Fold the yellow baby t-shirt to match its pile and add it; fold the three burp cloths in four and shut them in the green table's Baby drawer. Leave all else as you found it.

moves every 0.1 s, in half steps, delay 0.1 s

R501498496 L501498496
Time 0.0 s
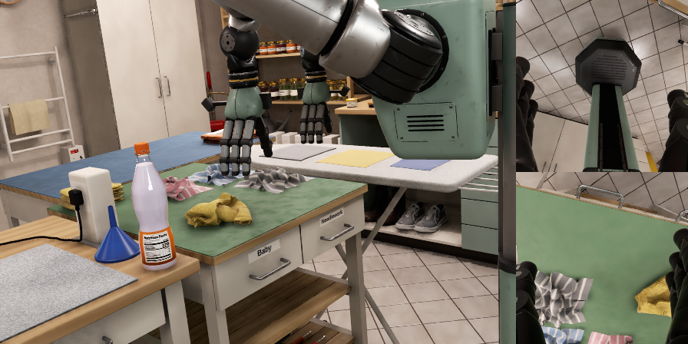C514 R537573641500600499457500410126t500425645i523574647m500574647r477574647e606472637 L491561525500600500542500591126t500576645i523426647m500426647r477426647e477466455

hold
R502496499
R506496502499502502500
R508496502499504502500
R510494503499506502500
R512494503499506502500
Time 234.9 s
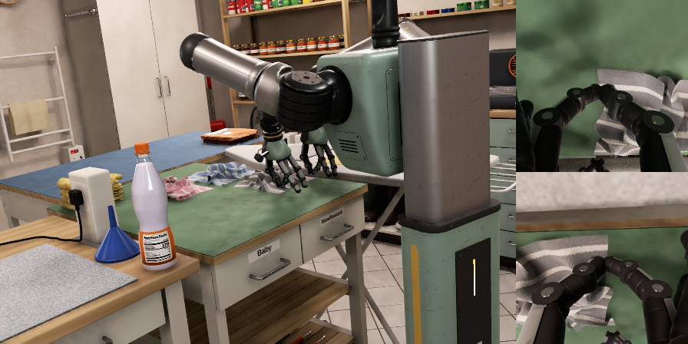C514 R532614702486599495574507434000t500496646i523579645m500508648r477587642e610511695 L504613670504599515425493566000t500506646i523411640m500493648r477422645e463507605

Rt500498499i500512494m500497499r500509494 Lt500499498i500490492m500504498r500483489
Rt500498499i500517490m500497499r500511491 Lt500497498i500491493m500506497
Rt500501498i500517489m500495498r500512491 Lt500496498i500494495m500507497r500496497
Rt500503498m500494497 Li500497498r500502501
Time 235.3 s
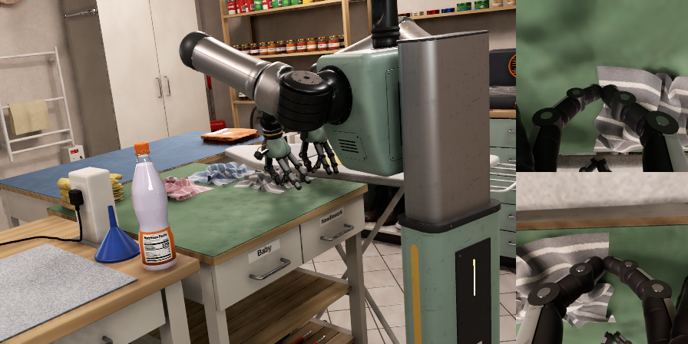C514 R532613702486599494574507434000t500493646i523590639m500508648r477593637e610510695 L504612670504599515425493566000t500508645i523405635m500494647r477404634e463506605

Rt500504498i500504497m500493497r500505496 Li500499499r500504503
Ri500499501m500493497r500501499 Lr500504503
Rt500502499i500498501m500496498 Lt500499499m500503498r500501501
Rt500493499i500502499m500505499r500502498 Lt500507500i500497497m500494500r500496497
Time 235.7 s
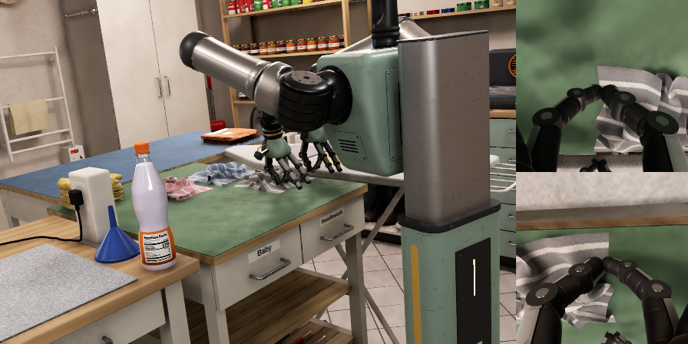C514 R532613702486599494574507434000t500493645i523596634m500506647r477598633e610510695 L504612670504599515425493566000t500508645i523404634m500494647r477407637e463506605

Rt500483500i500506495m500516500r500504496 Lt500517500i500495496m500484500r500492494
Rt500481500i500507494m500518500r500505496 Lt500519500i500494495m500481500r500491493
hold
Lm500492500
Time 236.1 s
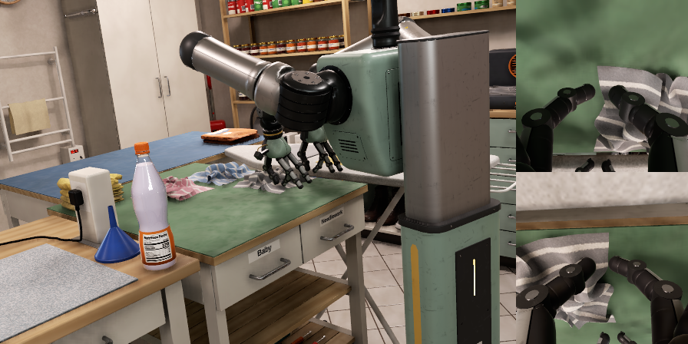C514 R532613702486599494574507434019t500481645i523600631m500518647r477601630e610510695 L504612670504599515425493566019t500519645i523399630m500482647r477401632e463506605

Lt500503500
Rt500499500
hold
Lm500501500
L501500498
R501500498 L501502498
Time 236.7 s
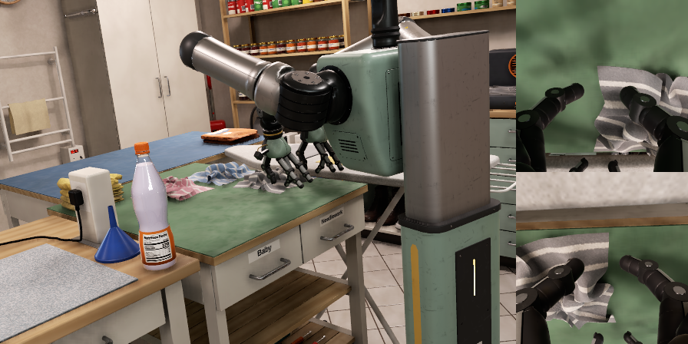C514 R532613702486599494574507434034t500473645i523602629m500525647r477603629e610510695 L504612670504599515425493566034t500527645i523398629m500475647r477398630e463506605

R501504498498500499500 L501504498499500498500
R501508498 L501506498
R501508498499500498500 L501508498499502498500
R501506498499500498500 L501510498499502498500
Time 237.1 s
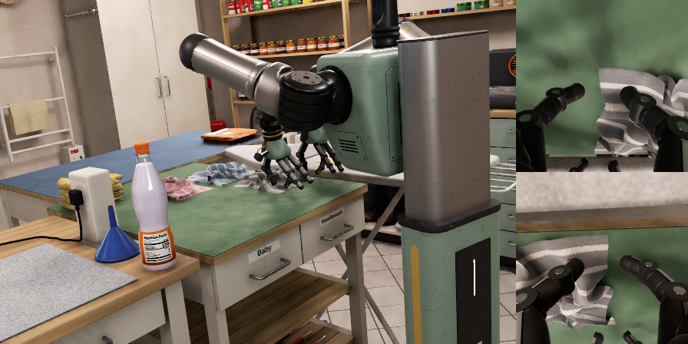C514 R532614702487599493574505433034t500473645i523602629m500525647r477603629e610511695 L504613670506599514425495566034t500527645i523398629m500475647r477398630e462508605

R501508498497500497500 L499508498497500497500
R501508498 L499508498497500497500
R501508498499500498500 L501508498499500498500
R501506498499500498500 L501508498499500498500
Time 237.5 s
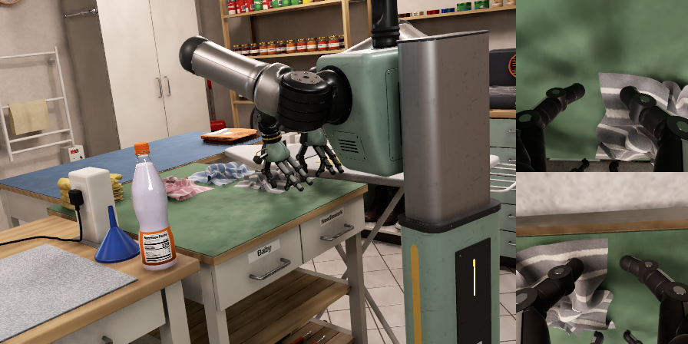C514 R532616702488599492575503433034t500473645i523602629m500525647r477603629e608512695 L504615670508599512425498566034t500527645i523398629m500476647r477398630e462509605

R501504498499500498500 L501506498
R501504498 L501504498
R501502498498500499500 L501502498
hold
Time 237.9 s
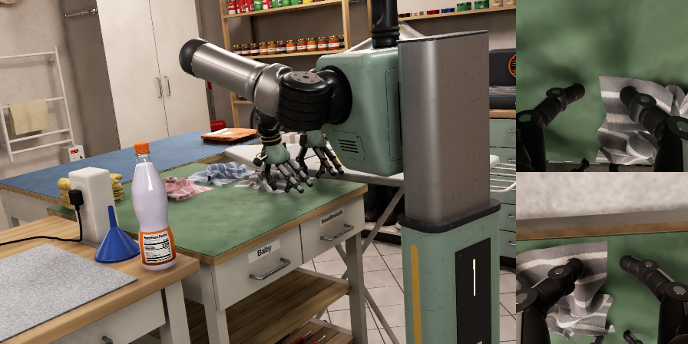C514 R532618702490599490575501433034t500473645i523602629m500525647r477603629e607513695 L504617670509599511425499566034t500527645i523398629m500476647r477398630e462510606

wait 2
R501500496
R501502496 L501502498
R501504498 L501504498
R501504498 L501504498
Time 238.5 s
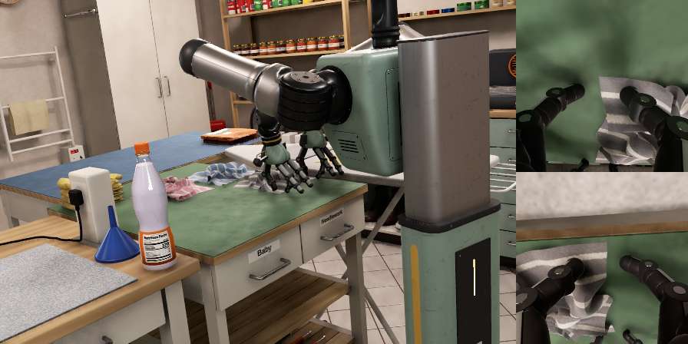C514 R532618702490599490575501433034t500473645i523602629m500525647r477603629e606513695 L504618670508599511425499566034t500527645i523398629m500476647r477398630e462511606

R501504498 L502504499t500499500
R501506498
R499506498
Rt500501500 L500504500
